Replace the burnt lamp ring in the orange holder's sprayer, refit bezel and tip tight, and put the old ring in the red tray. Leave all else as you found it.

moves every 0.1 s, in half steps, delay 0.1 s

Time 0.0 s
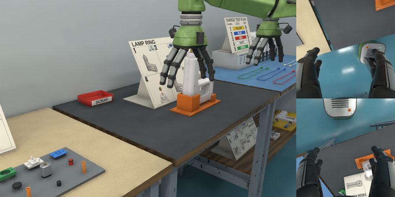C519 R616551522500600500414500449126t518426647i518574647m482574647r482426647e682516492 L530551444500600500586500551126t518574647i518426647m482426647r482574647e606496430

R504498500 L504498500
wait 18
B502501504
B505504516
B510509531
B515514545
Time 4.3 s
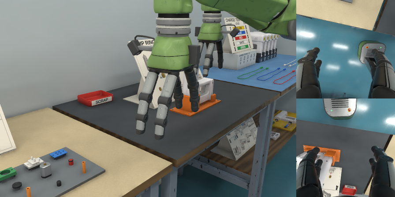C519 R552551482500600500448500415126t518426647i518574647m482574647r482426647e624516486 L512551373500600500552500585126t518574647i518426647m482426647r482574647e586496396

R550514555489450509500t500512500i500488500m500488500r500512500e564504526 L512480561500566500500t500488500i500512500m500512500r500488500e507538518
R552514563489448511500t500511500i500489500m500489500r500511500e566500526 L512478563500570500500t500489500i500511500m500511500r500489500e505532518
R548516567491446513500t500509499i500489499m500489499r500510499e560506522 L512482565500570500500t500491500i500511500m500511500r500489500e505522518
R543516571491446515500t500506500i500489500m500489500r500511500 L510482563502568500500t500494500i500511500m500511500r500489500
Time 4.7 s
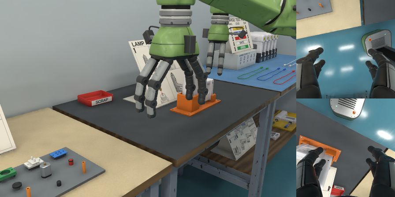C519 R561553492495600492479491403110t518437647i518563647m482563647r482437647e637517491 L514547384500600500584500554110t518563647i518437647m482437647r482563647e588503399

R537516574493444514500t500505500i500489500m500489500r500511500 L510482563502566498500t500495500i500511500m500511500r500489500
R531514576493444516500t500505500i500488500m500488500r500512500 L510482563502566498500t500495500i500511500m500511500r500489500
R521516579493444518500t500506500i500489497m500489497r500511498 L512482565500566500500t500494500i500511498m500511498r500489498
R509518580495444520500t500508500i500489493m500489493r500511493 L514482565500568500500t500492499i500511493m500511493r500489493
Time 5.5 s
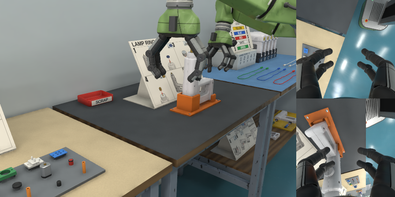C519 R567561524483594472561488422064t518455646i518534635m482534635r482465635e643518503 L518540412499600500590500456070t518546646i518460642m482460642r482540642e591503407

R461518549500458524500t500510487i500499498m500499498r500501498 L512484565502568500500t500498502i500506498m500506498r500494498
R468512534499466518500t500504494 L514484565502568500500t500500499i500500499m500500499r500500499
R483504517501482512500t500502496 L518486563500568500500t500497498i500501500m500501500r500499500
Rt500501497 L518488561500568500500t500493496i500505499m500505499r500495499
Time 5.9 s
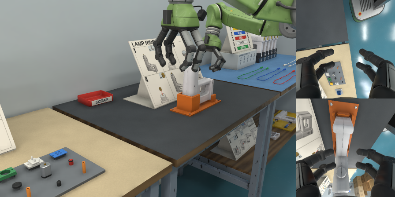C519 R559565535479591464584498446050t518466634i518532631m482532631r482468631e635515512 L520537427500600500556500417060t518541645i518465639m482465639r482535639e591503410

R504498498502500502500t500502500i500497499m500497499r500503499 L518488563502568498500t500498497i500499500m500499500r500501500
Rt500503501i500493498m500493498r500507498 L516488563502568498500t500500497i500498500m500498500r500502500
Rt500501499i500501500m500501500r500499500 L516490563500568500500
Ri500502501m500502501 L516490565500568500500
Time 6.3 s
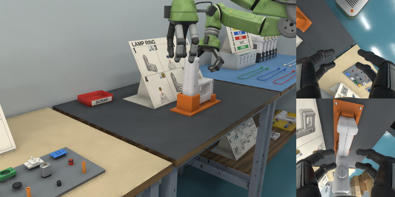C519 R559565536477590464585500448046t518467634i518530630m482530630r482470630e635516513 L524535440500600500508500400056t518537640i518465639m482465639r482535639e591500414

Ri500504501m500504501r500496501 L518490565502568500500
L518490563502568500500
R502498498t500500499 L520492563502568500500
L520494563502568500500
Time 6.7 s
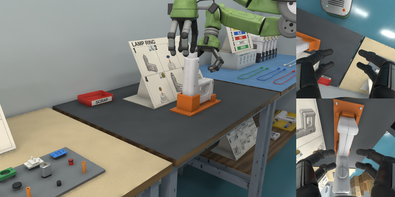C519 R559565536478590464585500448048t518468631i518532631m482532631r482468630e635516513 L527533455500600500457500409059t518538639i518463639m482463639r482537639e590498419

L520494563500568500500
L522494563500568500500
L522494563502568500500
L522496563502568500500
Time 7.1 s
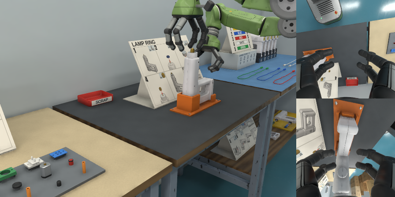C519 R559565536478590464585500448048t518468630i518532631m482532631r482468630e635516513 L531532469500600499418500442059t518538639i518463639m482462639r482537639e588497425

L524496563502568500500
L524496561502568500500e496490532
L524498561502568500500e498488532
L526498562502568502500e496490532
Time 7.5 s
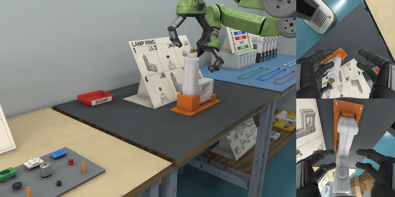C519 R559565536478590464585500448048t518468630i518532631m482532631r482468630e635515513 L536531482500600499401500490059t518538639i518463639m482462639r482537639e587495432

L526500562502570502500e498490536
Re496506502 L526498560502570500500e498484534
L526500560502566500500e500484536
L526500560502566500500e500482534
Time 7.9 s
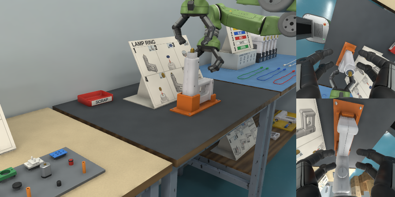C519 R559565536477590464585500448048t518468630i518532631m482532631r482468630e635515513 L541531496500600499409501541059t518538639i518462639m482462639r482537639e587492439

L526500558502566502500e500488538
L528502558502568502500e501496540
Re498502502 L530504558502570500500e499504542
L528500558502570500500
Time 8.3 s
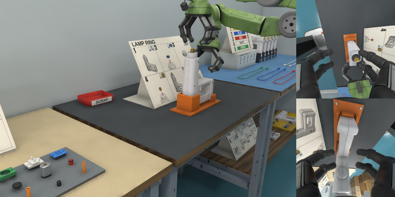C519 R559565536478590464585500448048t518468630i518532631m482532631r482468630e635516513 L546532510500600499439501579059t518538639i518462639m482462639r482537639e587489447

L523500551502562500500
L521500541502550502500
L513500521502530502500
hold
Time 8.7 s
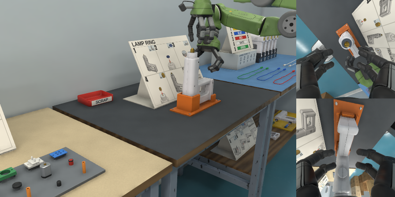C519 R559565536477590464585500448048t518468630i518532631m482532631r482468630e635516513 L551533521500600499481501598059t518538639i518462639m482462639r482537639e587490456

hold
hold
hold
hold
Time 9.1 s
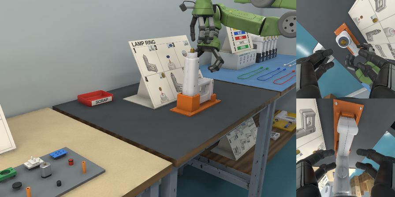C519 R559565536477590464585500448048t518468630i518532631m482532631r482468630e635516513 L552533522500600500486500599059t518538639i518462639m482462639r482537639e587490456

hold
R502498496 L502498494
L502498494
hold
hold
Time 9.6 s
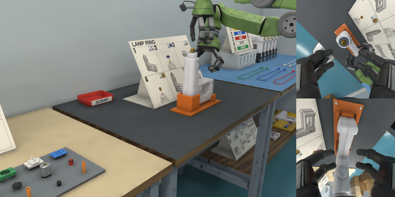C519 R559565536477590464585500448048t518468630i518532631m482532631r482468630e635516512 L552533522500600500485500599059t518538639i518462639m482462639r482537639e587490456

R500504498t500502500i500497500m500497500r500503500 L491516491500518498500t500498497i500502496m500502496r500498496
R500508496t500504500i500495500m500495500r500505500 L483532483500532498500t500492492i500508492m500508492r500492492
R500510494t500504500i500495500m500495500 L485530483500528500500t500489492i500511492m500511492r500489492
R500508496t500506500i500495500m500495500r500505500 L491518489500518500500t500491495i500511495m500511495r500489495
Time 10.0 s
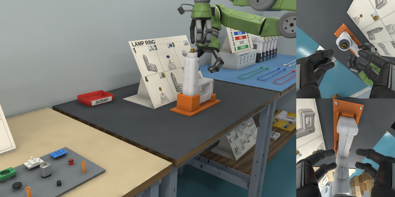C519 R559566535478590464585500448044t518470630i518530631m482530631r482470630e635516512 L550536521500600500497500600053t518535636i518465636m482465636r482535636e586493455

R502508496t500505500i500495500m500495500r500505500 L497510492i500509498m500509498r500491498
R502508496i500495500m500495500r500505500 L500508494t500498500
R502510496t500502500i500495500m500495500r500505500 L500508496t500498500i500505500m500505500r500495500
R500510496t500502500i500495500m500495500r500505500 L500508498t500497500
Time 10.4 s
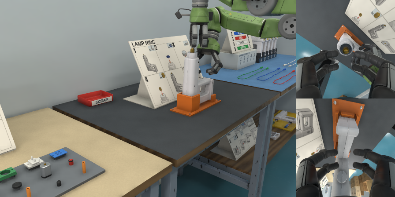C519 R558568535478590464585500448032t518476631i518524631m482524631r482476630e635517512 L548540519501600500505500600033t518526631i518477631m482477631r482523631e586496454

R500510496t500502500i500495500m500495500r500505500 L500510498t500496500i500501500m500501500r500499500
R500508496t500503500i500495500m500495500r500505500 L502510496t500495499i500503499m500503499r500497499
R500510496t500504500i500495500m500495500r500505500 L502508496t500498500i500501500m500501500r500499500
R500510496502500500500t500504500i500495500m500495500r500505500 L502508498t500499499i500503499m500503499r500497499
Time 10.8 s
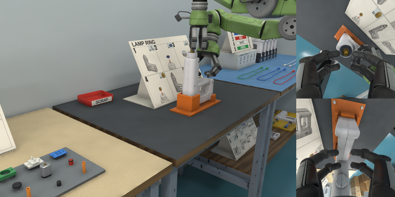C519 R558571535478590464585500448025t518478631i518519631m482519631r482482630e635518512 L548542519501600499505500600026t518522631i518480630m482480630r482520631e586497454

R502512496t500504500i500495500m500495500r500505500 L502508498t500497499i500506498m500506498r500494498
R502512496t500504500i500495500m500495500r500505500 L502508498t500499500i500499500m500499500r500501500
R502512496t500504500i500495500m500495500r500505500
R500510498t500504500i500495500m500495500r500505500
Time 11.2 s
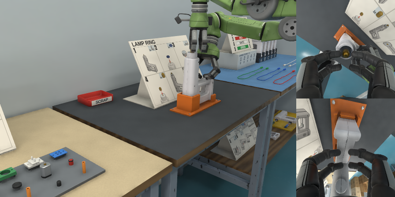C519 R558574534478591464585500448014t518483631i518513631m482513631r482487630e635518512 L548544519501600500505500600019t518519630i518484629m482484629r482516629e586498454

Rt500504500i500495500m500495500r500505500 Lt500501501i500498501m500498501r500502501
Rt500504501i500496501m500495500r500505500
Rt500504501i500496501m500495500r500504500 L500500498
Rt500504501i500497501r500503500 L500500498500502500500
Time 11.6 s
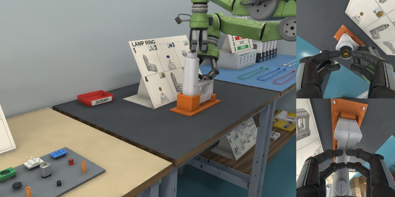C519 R558574534477591465585501448003t518488630i518507630m482507631r482493631e635519512 L548544519500600500505500600024t518520630i518480630m482480630r482520630e586498454

Rt500504501
Rt500504500
Rt500504500 Lt500497500i500503500m500503500r500497500
Rt500501499i500497498m500495497r500505497 L500498498t500494500i500505500m500505500r500495500
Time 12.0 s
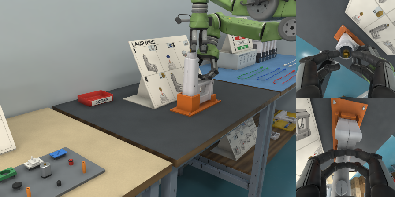C519 R558574534477591465585501448000t518493630i518505630m482506632r482493632e635519512 L548544519500600500506500600024t518520630i518480630m482480631r482520631e586499454

Rt500503498i500493497m500491495r500509495 L500494498
Rt500505496i500489494m500487492r500512492 Li500505500m500505500r500495500
Lt500502500i500505500m500505500r500495500
Rr500512493 Li500505500m500505500r500495500
